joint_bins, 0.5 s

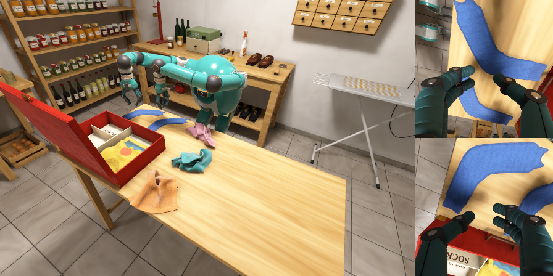R joints 126 66 -72 79 102 -102 -76, 592 -225 127, -1 1 -100, -48 88 1, 28, tips 0 -23 146, 12 22 147, -12 22 147. L joints 133 29 -70 75 -79 101 89, 505 -72 119, -1 0 -100, 98 21 -1, 28, tips 0 23 146, 12 -22 146, -12 -22 146. Torso joints 330. Base. Camera 1271 660 714, -68 -37 -63, -51 86 5

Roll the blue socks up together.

124 134 120 119 127 136 162 55 128 128 128 128 128 128 128 128 128 129 107 125 122 127 120 162 56 128 128 128 128 128 128 128 128 128 128 128 128 128
